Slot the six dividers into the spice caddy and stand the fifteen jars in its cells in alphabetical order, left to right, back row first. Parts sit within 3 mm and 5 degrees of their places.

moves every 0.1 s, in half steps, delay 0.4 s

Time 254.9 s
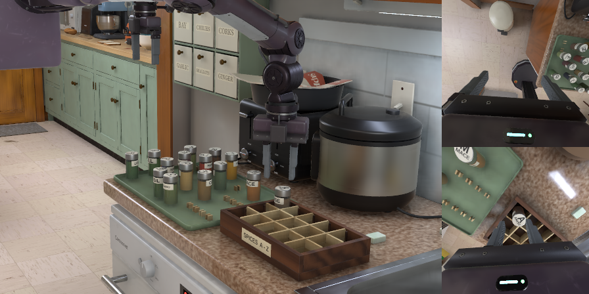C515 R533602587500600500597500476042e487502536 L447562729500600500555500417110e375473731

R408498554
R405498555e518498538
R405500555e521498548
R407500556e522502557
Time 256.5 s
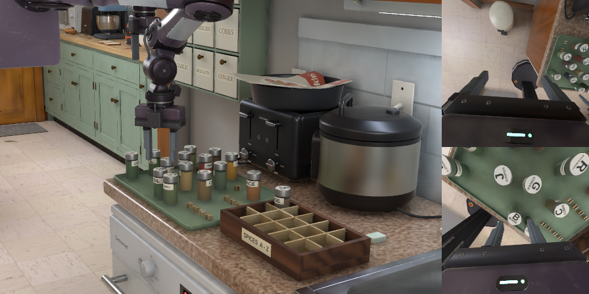C515 R466609628500600500597500476048e495509567 L447562729500600500555500417110e375473731

hold
R499500497
R501500498
hold
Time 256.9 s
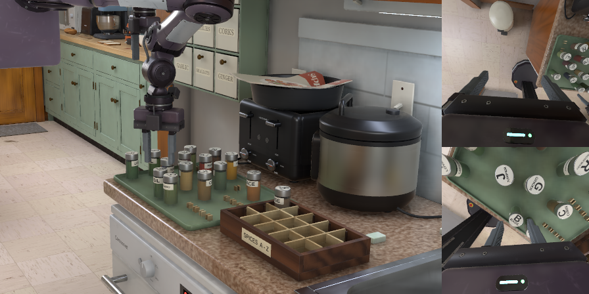C515 R467609628500600500597500476048e495509567 L447562729500600500555500417110e375473731

R499500497
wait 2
R499520497e501504509
R497540497
R498542499
R500536500
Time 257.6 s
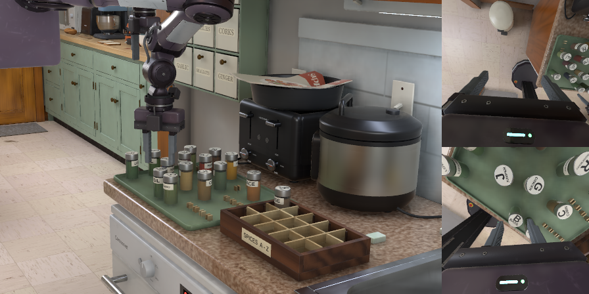C515 R467609628500600500597500475048e495509567 L447562729500600500555500417110e375473731

R499520497
hold
hold
R498498499500500500474
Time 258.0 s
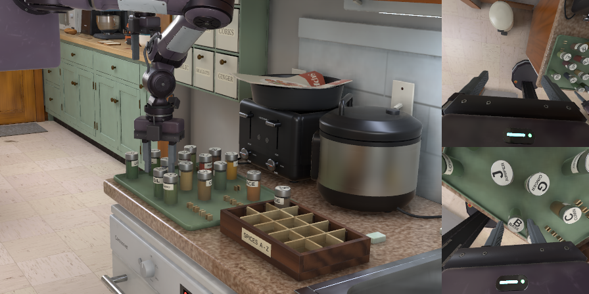C515 R467617628500600500597500475048e495513569 L447562729500600500555500417110e375474731

hold
hold
hold
hold
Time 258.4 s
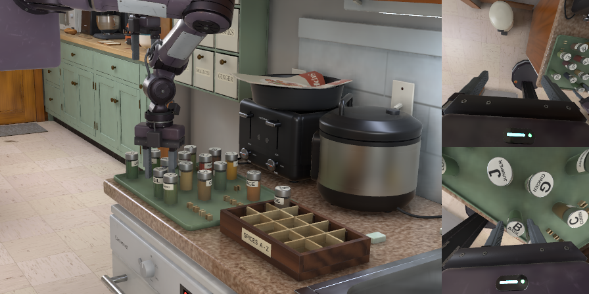C515 R467619627500600500597500476048e495514569 L447562729500600500555500417110e375474731

hold
hold
hold
R498478499
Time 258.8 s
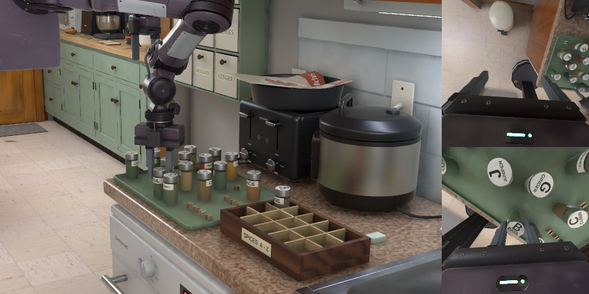C515 R467619628500600500597500476033e495514569 L447562729500600500555500417110e375474731

R499452497
R501426496
R507414492e501452479
R531428473e497454456
R559452455
R576474445
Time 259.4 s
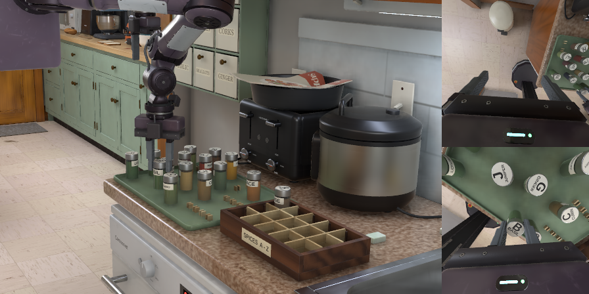C515 R467612627500600500597500476033e495511568 L447562729500600500555500417110e375474731

R584488439
R584494439
R584496439
R581494440e480492456
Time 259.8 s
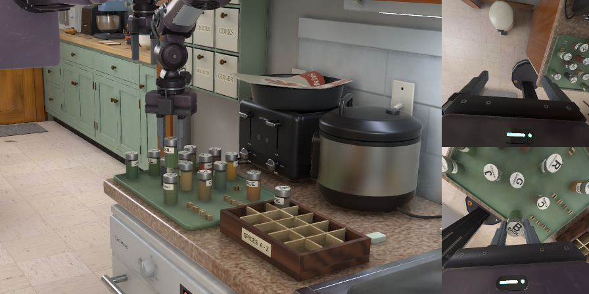C515 R476598621500600500597500476033e494502557 L447562729500600500555500417110e375473731

R581494440499500497500
R583494441
R581494440
R583494441
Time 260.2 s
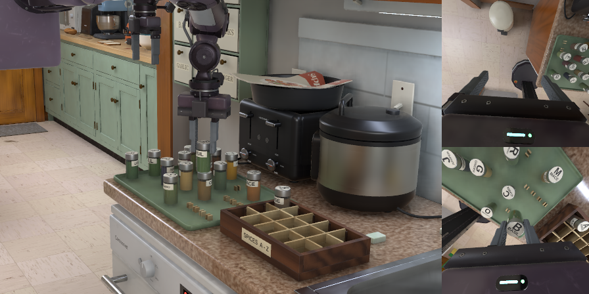C515 R495597607499600500597501476033e489502540 L447562729500600500555500417110e375474731

R584494439
R581494440
R578494443e505492508
R569496451
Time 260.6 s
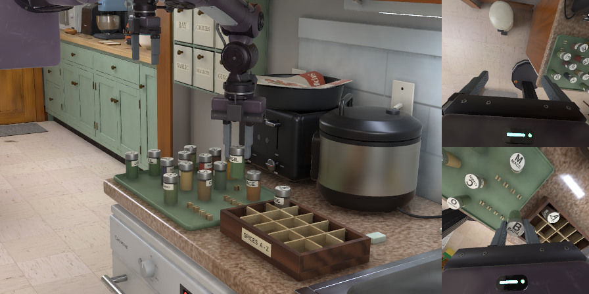C515 R514596594500600500597500476033e485501532 L447562729500600500555500417110e375473731

R558496457
R544502467
R532504477
R515502488
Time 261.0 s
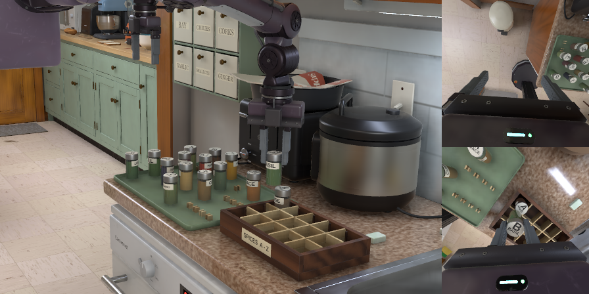C515 R535595580500600501597500476033e484500531 L447562729500600500555500417110e375473731

R501498496
hold
hold
hold
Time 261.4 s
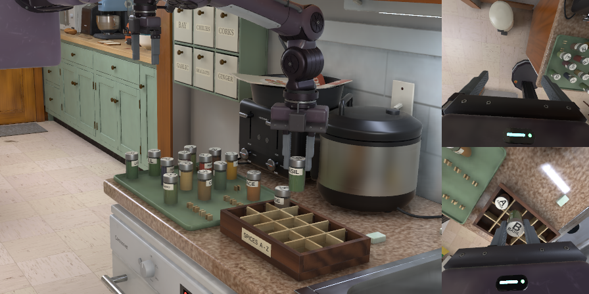C515 R543596575500600500597500476033e486501534 L447562729500600500555500417110e375473731

hold
R495498502
hold
hold
R496496501
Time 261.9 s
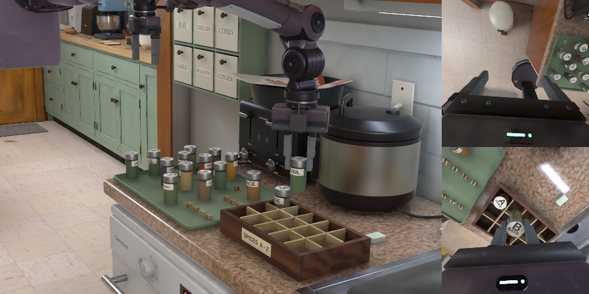C515 R543596574500600500597500476033e486501534 L447562729500600500555500417110e375473731

hold
R496500501
R496518501
R496540501
R496560501
R496568501
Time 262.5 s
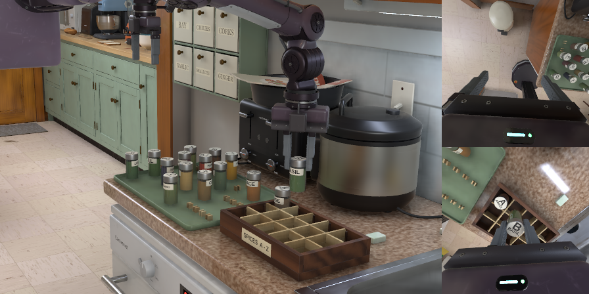C515 R543596575500600500597500476033e486501534 L447562729500600500555500417110e375473731

R497558501
R497540501
R496518501
hold
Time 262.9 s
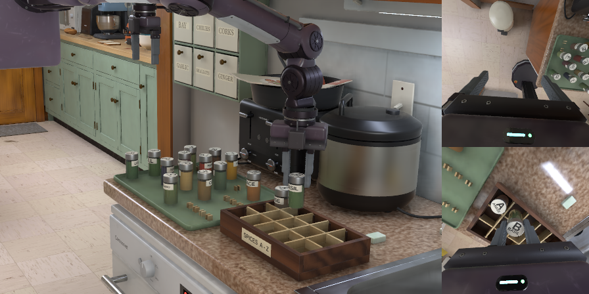C515 R542607575500600500597500476033e487504536 L447562729500600500555500417110e375473731

hold
hold
R498498499
R501502498
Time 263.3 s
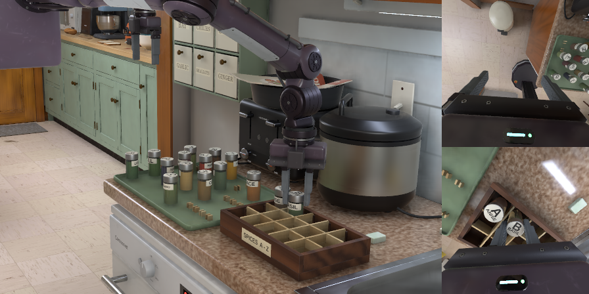C515 R542615575500600500597500476033e488507538 L447562729500600500555500417110e375473731

R499504497
R496502499500500500510
Re507498511
hold
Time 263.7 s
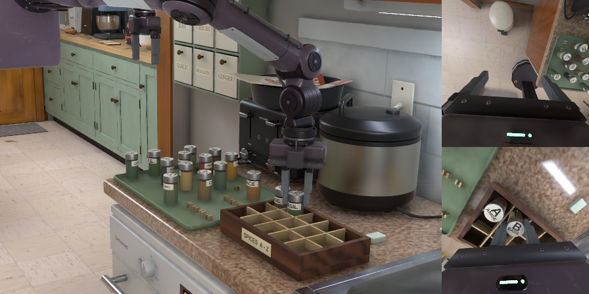C515 R543615575500600500597500476033e488508538 L447562729500600500555500417110e375473731

hold
hold
hold
hold
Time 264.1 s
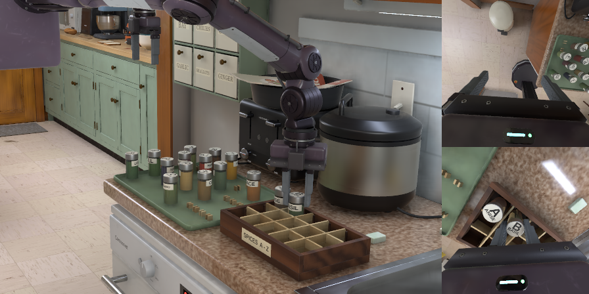C515 R543615575500600500597500476033e489507539 L447562729500600500555500417110e375474731

hold
hold
R499496504
R498496506500500500479
R497498503
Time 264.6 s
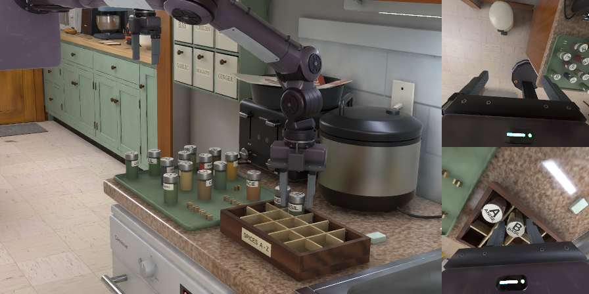C515 R543616575500600500597500476043e489507539 L447562729500600500555500417110e375474731

hold
hold
hold
hold
hold
